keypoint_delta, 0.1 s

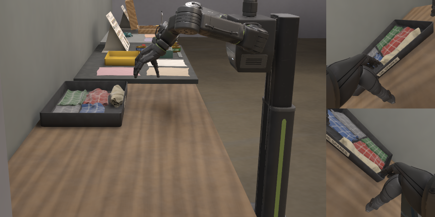R -75 420 2245, 0 100 0, -100 0 -3, 81, tips 13 -11 103, 18 88 105, 3 90 106, -11 90 102, -24 88 86. L -67 420 2024, 0 100 0, 100 0 3, 81, tips 12 11 103, 18 -89 104, 3 -90 105, -11 -90 102, -23 -87 86. Base. Camera 570, 0 27 96, 100 -1 0

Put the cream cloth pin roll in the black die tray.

R498501500500500500500501500t500500501i500501500m500500500r500499500l500500500 L498501500496500500505501500t500500500i500500500m500500499r500500500l500499499 B453500500
